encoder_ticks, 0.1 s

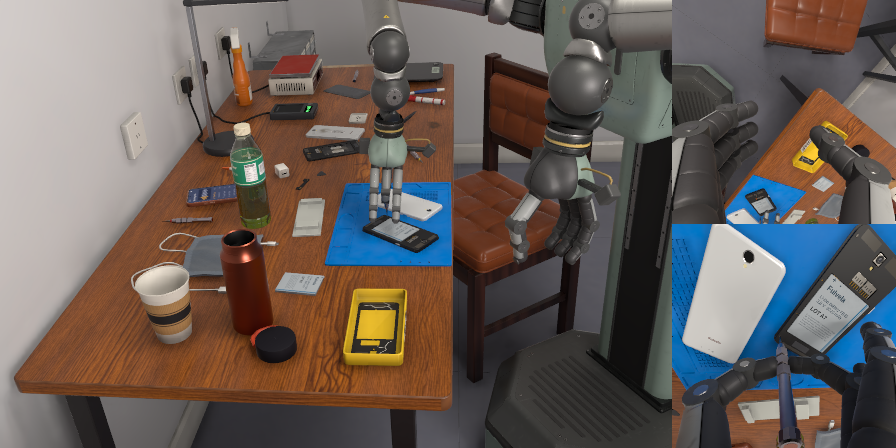R joints 106 47 -116 123 -73 -3 105, 448 -232 58, 7 -4 -100, 50 86 0, 5, tips 0 -13 129, 23 81 144, 0 10 130, -23 81 144. L joints 139 55 -126 125 -76 15 -26, 472 291 216, 18 0 -98, 98 -2 18, 52, tips 0 36 145, 23 -34 146, 0 -34 146, -23 -34 146. Torso joints 629. Base. Camera 1056 971 770, -33 -80 -49, -90 42 -8
3259,2578,725,3453,1215,2013,3239,5,0,-13,129,23,81,144,0,10,130,-23,81,144,3630,2676,613,3472,1189,2218,1755,52,0,36,145,23,-34,146,0,-34,146,-23,-34,146,629,0,0,2048

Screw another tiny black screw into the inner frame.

3275,2546,698,3430,1218,2038,3561,0,0,9,112,23,82,144,0,-23,98,-23,82,144,3629,2676,613,3472,1189,2218,1755,52,0,36,145,23,-34,146,0,-34,147,-23,-34,147,630,0,0,2048
